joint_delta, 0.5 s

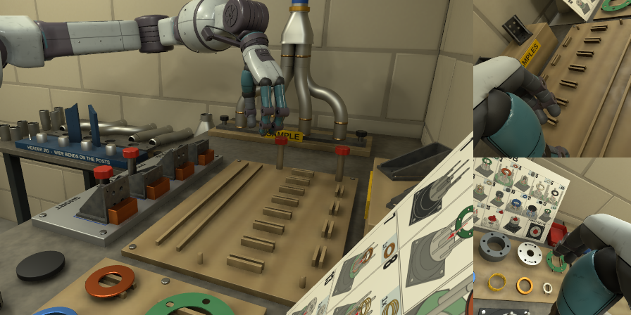R joints 137 34 -72 100 71 -97 63, 774 -60 322, 0 0 -100, 100 -1 0, 119, tips 21 -14 152, 30 130 154, 6 130 155. L joints 13 94 26 97 100 -58 -9, 682 599 117, -1 -1 -100, -96 28 0, 44, tips 22 -26 154, 34 -90 155, 9 -90 155. Torso joints 323. Base. Camera 1164 32 295, -66 68 -33, 71 70 2

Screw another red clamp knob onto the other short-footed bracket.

R500500500500500500500500 L498518471496310509829501t501500500i500499500m499501500 B500500500
